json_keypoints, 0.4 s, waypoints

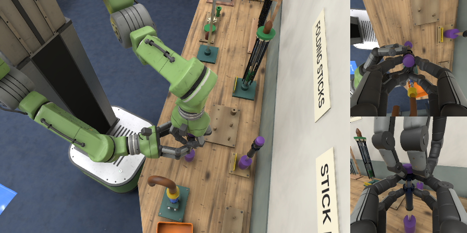R 513 -43 177, 80 60 -4, 60 -80 0, 23, tips 19 -20 147, 18 20 146, -18 16 145, -18 -16 145. L 520 -57 214, 0 1 -100, 100 4 0, 17, tips 19 16 147, 18 -17 146, -18 -7 143, -18 7 143. Base. Camera 633 -322 832, -26 43 -87, 88 48 -2
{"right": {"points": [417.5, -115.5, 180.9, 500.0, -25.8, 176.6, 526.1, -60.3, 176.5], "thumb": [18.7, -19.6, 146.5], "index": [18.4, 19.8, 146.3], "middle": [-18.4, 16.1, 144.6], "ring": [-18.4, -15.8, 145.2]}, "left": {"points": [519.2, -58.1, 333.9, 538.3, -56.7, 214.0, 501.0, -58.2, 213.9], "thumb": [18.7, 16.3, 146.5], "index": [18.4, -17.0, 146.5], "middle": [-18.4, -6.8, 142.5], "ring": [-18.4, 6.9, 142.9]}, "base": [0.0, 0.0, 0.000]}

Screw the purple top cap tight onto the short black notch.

{"right": {"points": [418.3, -115.8, 182.5, 504.8, -31.6, 176.4, 521.9, -53.9, 176.5], "thumb": [17.7, -10.5, 143.5], "index": [19.4, 7.7, 142.3], "middle": [-17.4, 9.1, 142.6], "ring": [-17.4, -8.8, 143.2]}, "left": {"points": [519.1, -58.3, 333.2, 530.7, -57.3, 213.2, 508.4, -57.4, 213.2], "thumb": [18.4, 6.6, 143.2], "index": [19.4, -4.0, 141.5], "middle": [-18.4, -5.2, 141.9], "ring": [-18.4, 4.3, 141.9]}, "base": [-0.3, 0.3, 0.000]}
